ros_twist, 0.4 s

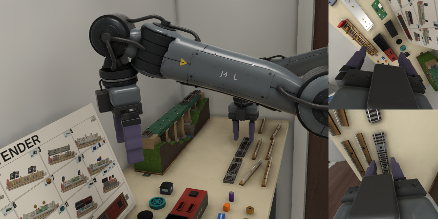R 313 -304 44, 0 0 -100, 99 -15 0, 43. L 489 262 265, 0 0 -100, 57 -82 0, 94. Base. Camera 237 781 516, 30 -90 -31, -95 -29 -9

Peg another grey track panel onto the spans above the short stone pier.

right_twist: {linear: {x: 0.001, y: 0.001, z: -0.023}, angular: {x: 0.00, y: 0.00, z: 0.00}}
right_gripper: {position: 0.043}
left_twist: {linear: {x: 0.000, y: 0.000, z: 0.000}, angular: {x: 0.00, y: 0.00, z: 0.00}}
left_gripper: {position: 0.094}
cmd_vel: {linear: {x: 0.000, y: 0.000}, angular: {z: 0.000}}
